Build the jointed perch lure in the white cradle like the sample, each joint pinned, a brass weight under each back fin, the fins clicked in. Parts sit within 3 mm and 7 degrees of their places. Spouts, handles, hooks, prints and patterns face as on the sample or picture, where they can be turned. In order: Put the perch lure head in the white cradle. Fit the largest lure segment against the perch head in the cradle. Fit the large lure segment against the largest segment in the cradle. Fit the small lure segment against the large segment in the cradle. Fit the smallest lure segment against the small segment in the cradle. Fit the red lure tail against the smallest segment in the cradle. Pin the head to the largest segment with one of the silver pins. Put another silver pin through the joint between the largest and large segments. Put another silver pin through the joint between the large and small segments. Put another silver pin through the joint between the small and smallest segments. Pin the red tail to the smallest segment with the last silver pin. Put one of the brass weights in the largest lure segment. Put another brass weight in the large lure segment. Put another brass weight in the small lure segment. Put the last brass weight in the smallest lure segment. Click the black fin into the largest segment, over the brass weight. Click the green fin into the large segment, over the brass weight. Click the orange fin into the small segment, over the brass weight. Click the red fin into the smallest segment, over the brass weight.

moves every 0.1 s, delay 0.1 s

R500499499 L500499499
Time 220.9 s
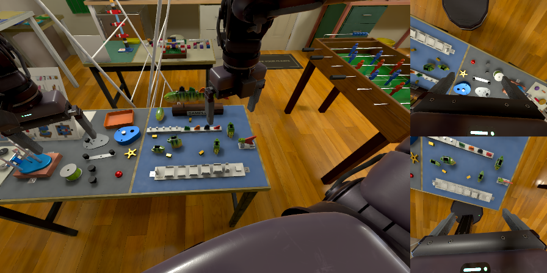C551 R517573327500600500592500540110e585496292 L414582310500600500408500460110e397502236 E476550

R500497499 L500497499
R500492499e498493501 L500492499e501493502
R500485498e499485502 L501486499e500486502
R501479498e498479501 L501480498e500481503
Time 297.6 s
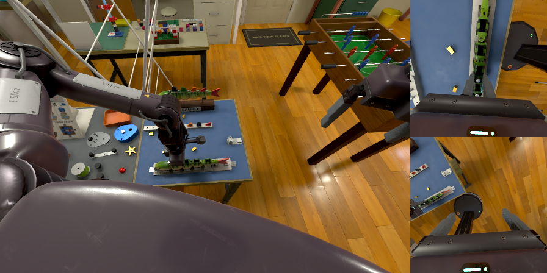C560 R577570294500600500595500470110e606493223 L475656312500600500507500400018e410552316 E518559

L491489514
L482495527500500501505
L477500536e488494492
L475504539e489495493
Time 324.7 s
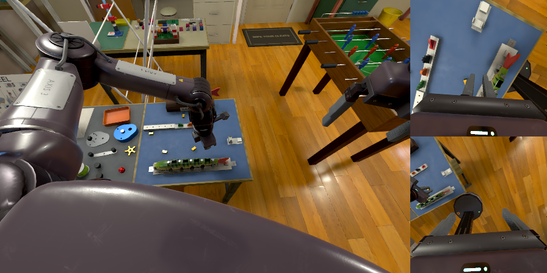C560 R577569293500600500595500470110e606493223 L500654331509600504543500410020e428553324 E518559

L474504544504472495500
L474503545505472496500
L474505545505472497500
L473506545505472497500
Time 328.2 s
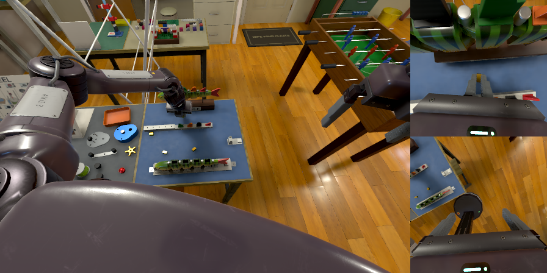C560 R577570293500600500595500470110e606493222 L471666380503595530599500489010e419562319 E518559

L497473454500526500500
L498479448500530500500
L498486445500532500500
L498490444499532500500
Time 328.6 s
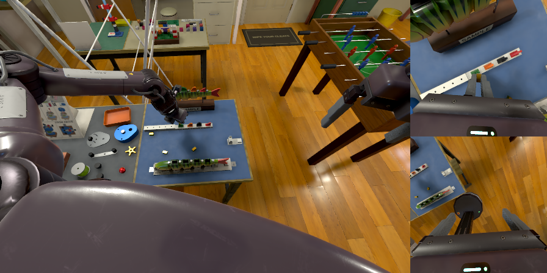C560 R577570293500600500595500470110e606493223 L471655360515595527587501451010e403554312 E518559

L499492443499532500500
L498493443500533500500
L498494442500533500500
L497494443499532500500
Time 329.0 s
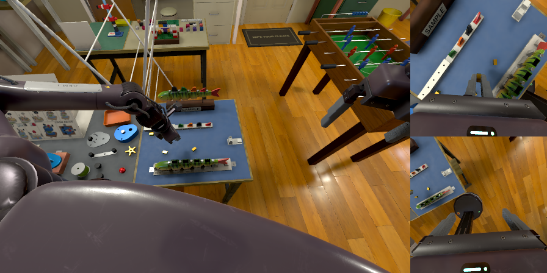C560 R577570294500600500595500470110e606493223 L470652335526595517553501415010e391552300 E518559

L497496448499529500500
L498498455500525500500
L499501468500518500500
L499503482499511500500
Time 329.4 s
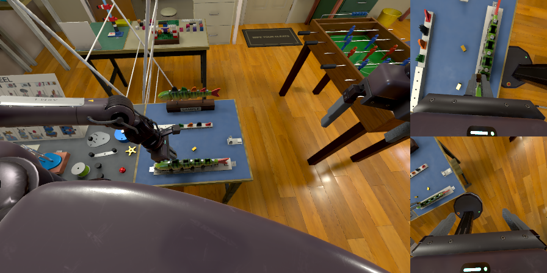C560 R577570294500600500595500470110e606493223 L469651314530595505514501401010e384552291 E518559

L499503492499505500500
L499502497
hold
hold
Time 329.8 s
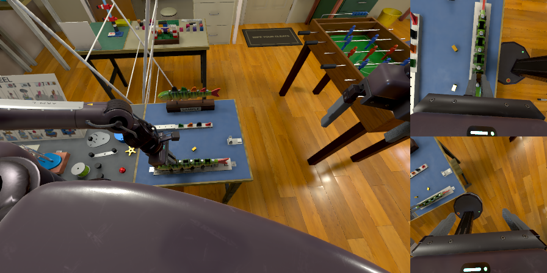C560 R577570294500600500595500470110e606493223 L468652311531595502507500400010e383552290 E518559

hold
hold
hold
L501499500
hold
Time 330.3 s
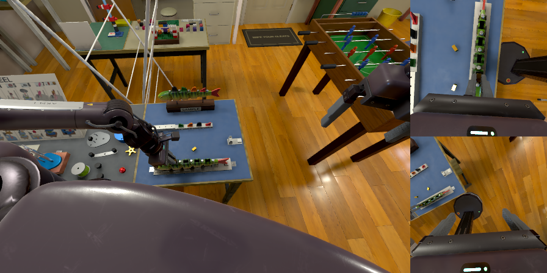C560 R577570294500600500595500470110e606493223 L468652311531595502507500400010e383552290 E518559

L501500499
hold
hold
L500501499e501497504
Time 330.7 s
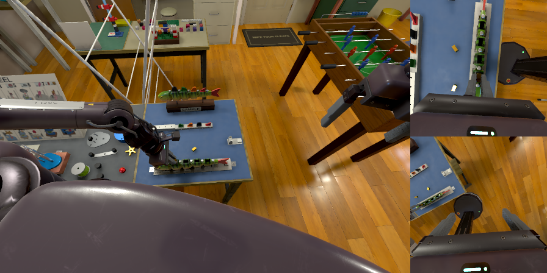C560 R577570294500600500595500470110e606493223 L469652311531595502507500400010e383552290 E518559

L500502500
L501503500
L501504499
L500504499
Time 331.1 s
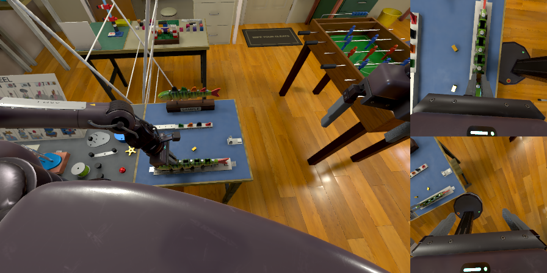C560 R577570294500600500595500470110e606493223 L469653311531595502508500400010e384552291 E518559

L500503499
L500502499
hold
hold
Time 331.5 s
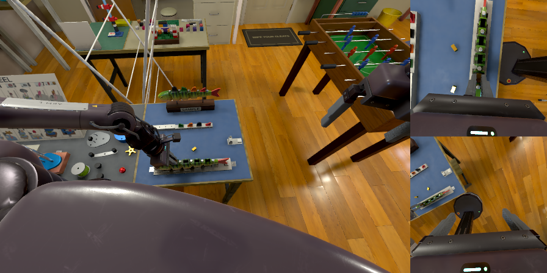C560 R577570294500600500595500470110e606493223 L469655311531595502508500400010e385552292 E518559

hold
L500499499500500500510
L500499499500500500509
hold
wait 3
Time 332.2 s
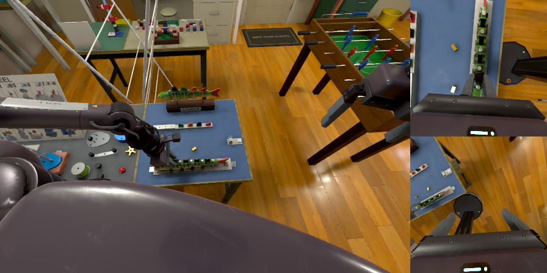C560 R577570294500600500595500470110e606493223 L469655311531595502508500400020e385552292 E518559

hold
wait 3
L499494500500500501500
L497489502500501502506
L491491509500505505500
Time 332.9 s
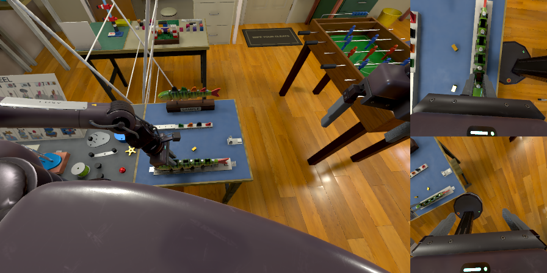C560 R577570294500600500595500470110e606493223 L468653312530595502507500400019e384552292 E518559

L485497517500509509500
L481503521500510511500
L480507523501511512500
L480513523501511512500
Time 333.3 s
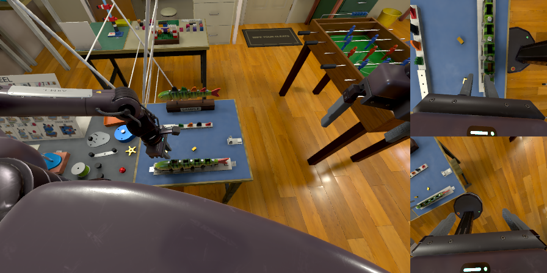C560 R577570294500600500595500470110e606493223 L461653320517599499494500400025e387551296 E518559

L481519521502511512500
L485524515502508509500e519503520
L490525510501505506500e516505516
L495520505e512505511
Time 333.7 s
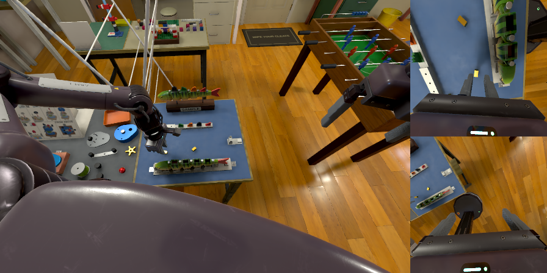C560 R577570294500600500595500470110e606493223 L454662328502600499480500402025e395551304 E518559

L499513500
L500506499501500500500
hold
L500500499
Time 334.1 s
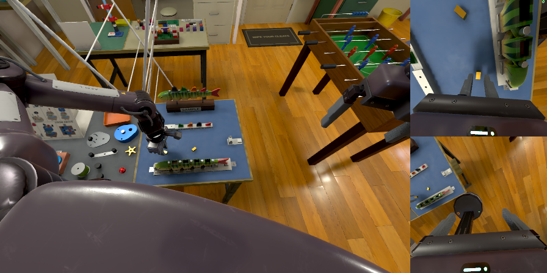C560 R577570294500600500595500470110e606493223 L453667329500600500479500402025e398553307 E518559

hold
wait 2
L500503499500501500500
L501507499
L501508499
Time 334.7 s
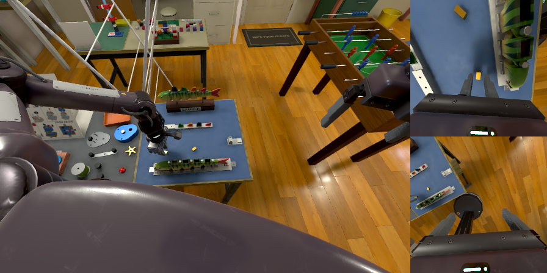C560 R577570294500600500595500470110e606493223 L453668329500600500479500402025e398553308 E518559

L501506500
L500503500
hold
hold
